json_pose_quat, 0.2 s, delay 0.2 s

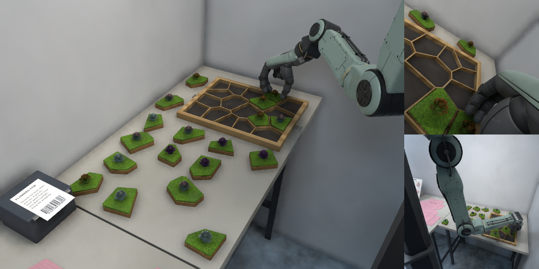R 567 -57 46, 0 0 -100, 93 36 0, 43, tips 20 26 148, 30 89 150, 8 86 150, -13 49 78. Base. Camera -337 622 671, 73 -33 -59, -40 -92 2
{"arm": {"position": [0.567, -0.057, 0.046], "rotation": [0.001, 0.564, 0.826, -0.002], "gripper": 0.043, "thumb": [0.020, 0.026, 0.148], "index": [0.030, 0.089, 0.150], "middle": [0.008, 0.086, 0.150], "ring": [-0.013, 0.049, 0.078]}, "base": [0.000, 0.000, 0.000]}

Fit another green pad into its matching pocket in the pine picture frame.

{"arm": {"position": [0.565, -0.053, 0.079], "rotation": [-0.001, 0.560, 0.828, 0.001], "gripper": 0.040, "thumb": [0.020, 0.027, 0.148], "index": [0.031, 0.086, 0.150], "ring": [-0.014, 0.048, 0.079]}}
